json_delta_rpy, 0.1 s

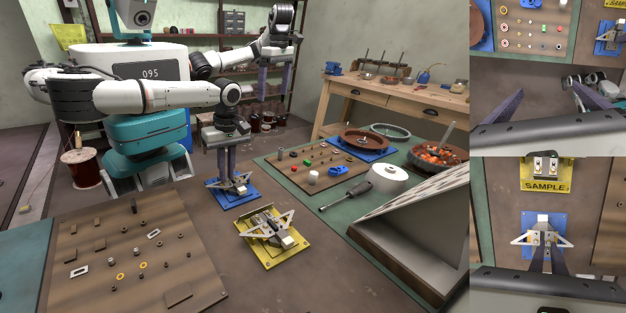R 422 72 43, 1 0 -100, -31 -95 -1, 16. L 315 401 219, 0 0 -100, 0 -100 0, 128. Base. Camera 832 -282 444, -62 59 -52, 68 74 2

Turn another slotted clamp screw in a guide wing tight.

{"right": {"position": {"x": 0.0, "y": -1.5, "z": 0.2}, "rotation": {"roll": -0.1, "pitch": 0.2, "yaw": 11.9}}}
